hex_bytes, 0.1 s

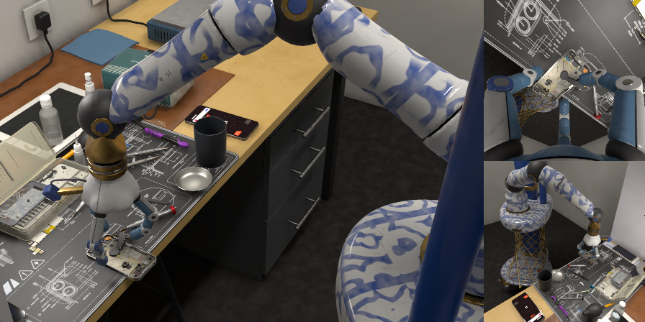R -213 782 776, -5 100 -3, 29 4 95, 58, tips 0 -46 146, 28 16 135, -29 16 135. Camera 822, 0 62 79, 100 0 0

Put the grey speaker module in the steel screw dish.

8048008027FC7F1858BBD8008357CB7DC7EE8008247EE801
